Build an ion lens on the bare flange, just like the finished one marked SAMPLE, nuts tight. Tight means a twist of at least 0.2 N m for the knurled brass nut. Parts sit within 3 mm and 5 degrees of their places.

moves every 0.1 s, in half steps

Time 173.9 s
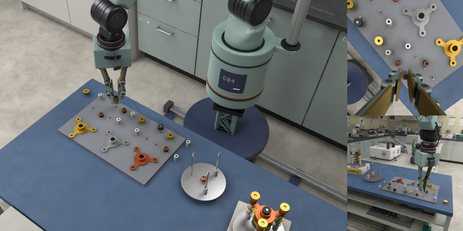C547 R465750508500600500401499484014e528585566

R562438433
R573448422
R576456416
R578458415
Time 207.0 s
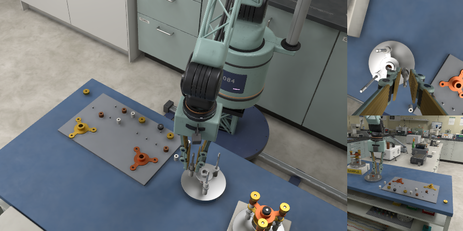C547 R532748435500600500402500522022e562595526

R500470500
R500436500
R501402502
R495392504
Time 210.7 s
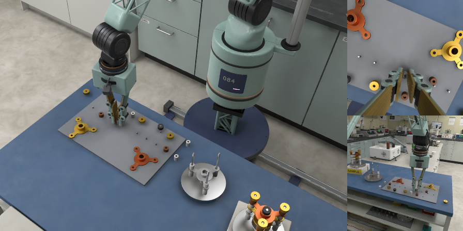C547 R468761491500600500406500535013e525593552

hold
hold
R500480500
R504458499
R526440484
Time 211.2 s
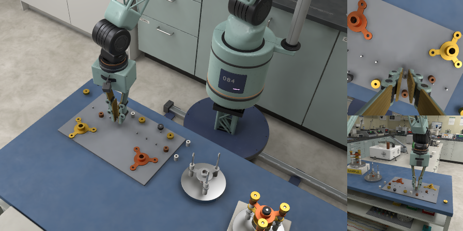C547 R468756491499600500406499535013e527591553

R552438465
R574438452
R586446444
R590456439
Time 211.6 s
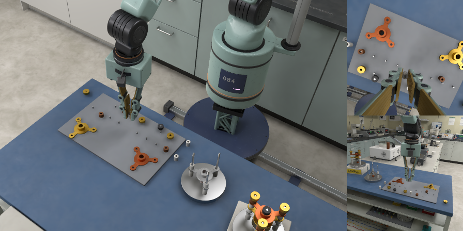C547 R480745483498600500406498535013e540585554

R592460439
R594462438
R596464437
R597468435
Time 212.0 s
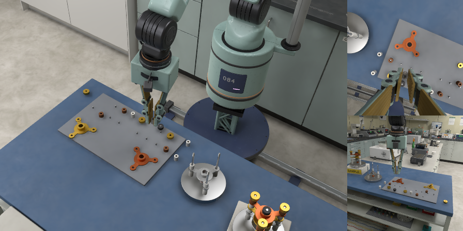C547 R502735468498600501406498535013e552582551

R597470435
R598474437
R597476435
R597480435
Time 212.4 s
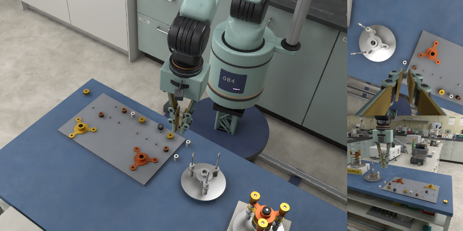C547 R521729456498600501406498535013e563582547

R599482434
R600490436
R594496438
R574508449
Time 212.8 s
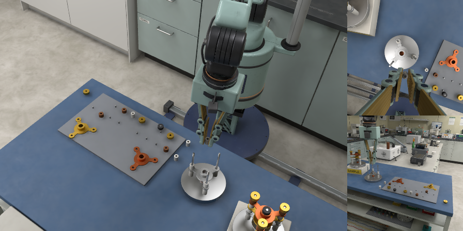C547 R545725440498600501406498535013e572584540

R552512465
R526510481
hold
hold
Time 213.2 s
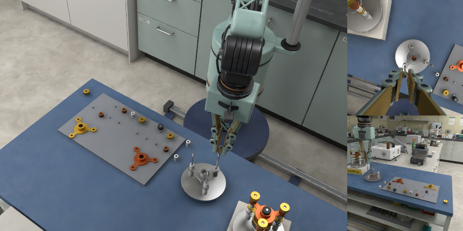C547 R552727435499600501406499535013e575586536

hold
R500506500
R500510500
R500510500
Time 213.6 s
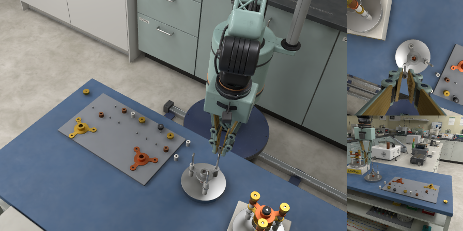C547 R552728436500600500406500535013e574586536

R500508500
R500510500
R500514500
hold
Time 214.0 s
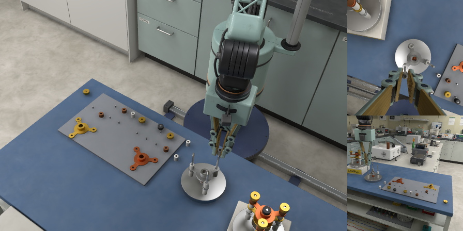C547 R552730436500600500406500535013e574587535

R500502500
hold
hold
R500538500
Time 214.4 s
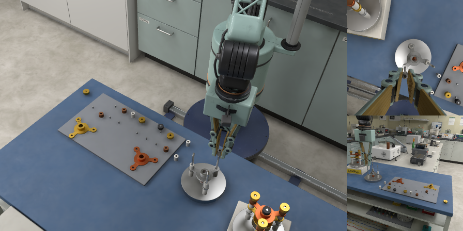C547 R552731436500600500406500535013e574587535

R500572500
R499586498
R500566500
R500538500
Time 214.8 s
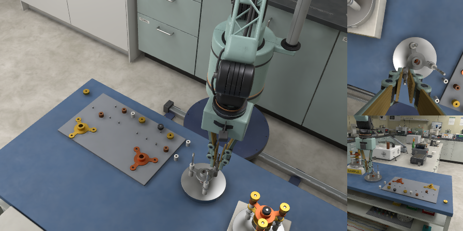C547 R551745435500600501406499535013e573592528

R501518502
hold
R500502500
hold
hold
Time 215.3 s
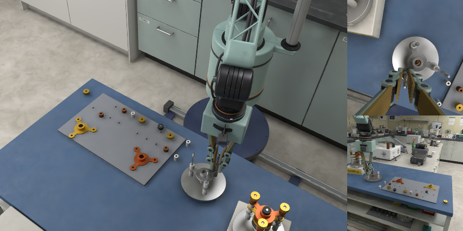C547 R552749436500600500406500535013e572593527

R500500500500500500510
hold
hold
hold
hold
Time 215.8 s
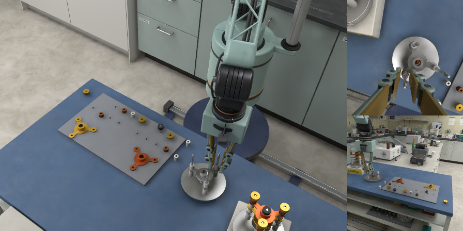C547 R552749436500600500406500535023e572593527

hold
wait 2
R500470500
R500436500
R498404501
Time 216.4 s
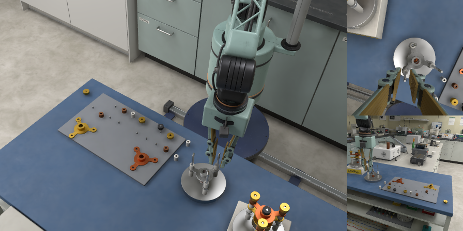C547 R552739436500600500406500535023e573590530

R491398502
R459414516502504499500
R422444531502506499513
R397476539502506499500
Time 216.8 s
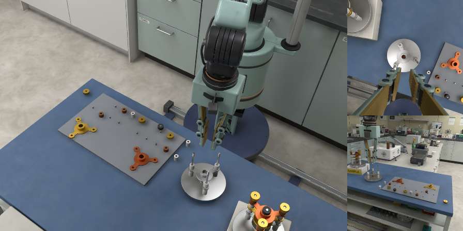C547 R543724439500600500407500537023e571584540

R392490542502506499500
R389502542501508502500
R389510542501508502500
R392512542503508503500
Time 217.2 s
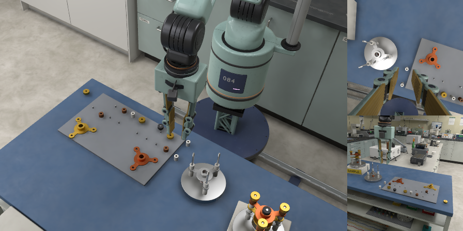C547 R520723448501600499409501541036e560584544

R389516542503508503500
R391518541503508503500
R391522541501508504500
R394526541501508504500
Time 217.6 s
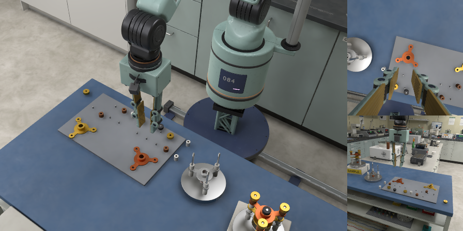C547 R496727457502600500412501547036e548586546

R392526542501508504500
R392528542501508504500
R394530541501508504500
R395534540501508504500
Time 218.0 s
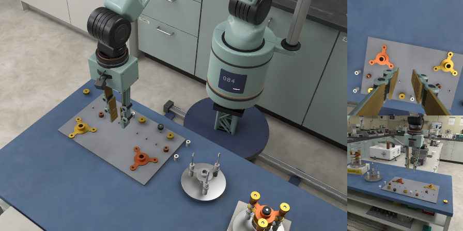C547 R473733466501600500415501552036e535591548

R395536540500508503500
R397538541500506503500
R398542540501506504500
R404548538501506504500
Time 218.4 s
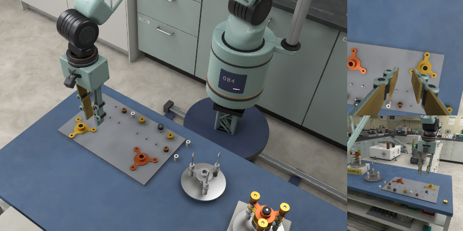C547 R448742476502600500418501557036e520598548

R410550535501506504500
R431546526501506504500
R456536516
R479518507
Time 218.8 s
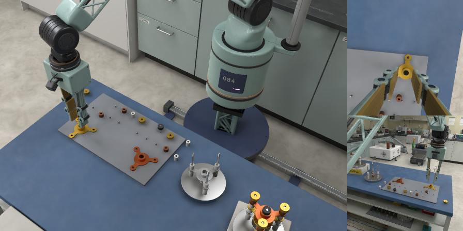C547 R435750481502600500420501559036e509605548

hold
R502500499
hold
hold
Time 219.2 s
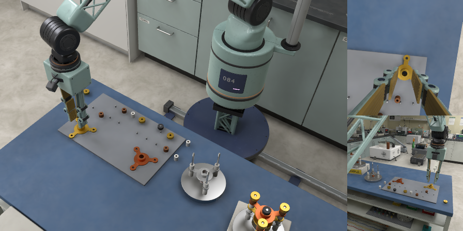C547 R434751481500600500419500559036e509606548

hold
hold
R502500499
hold
hold
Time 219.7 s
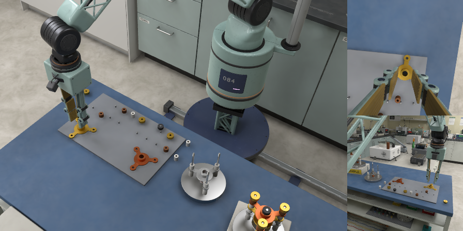C547 R434751481500600500419500559036e509605548

hold
R500514500
R501530502
R500538500
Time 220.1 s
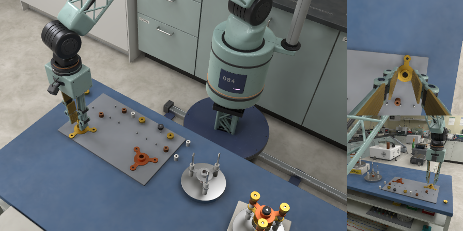C547 R435754481500600501419500559036e508607547

R500534500
R500524500
R500516500
hold
